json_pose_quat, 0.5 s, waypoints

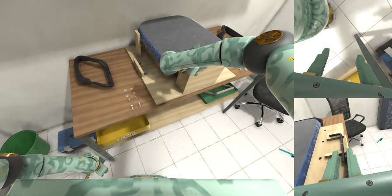R 606 -273 1001, 35 -88 -34, -93 -38 3, 16. L 216 273 535, 0 -1 -100, 54 84 -1, 56. Base. Head 0 54. Camera 130 0 1389, 58 0 -81, 0 -100 0
{"right": {"position": [0.606, -0.273, 1.001], "rotation": [0.330, 0.683, -0.450, 0.472], "gripper": 0.016}, "left": {"position": [0.216, 0.273, 0.535], "rotation": [0.003, 0.279, 0.960, -0.004], "gripper": 0.056}, "base": [0.000, 0.000, 0.000], "head": [0.001, 0.948]}

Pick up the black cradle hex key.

{"right": {"position": [0.608, -0.275, 1.000], "gripper": 0.000}}
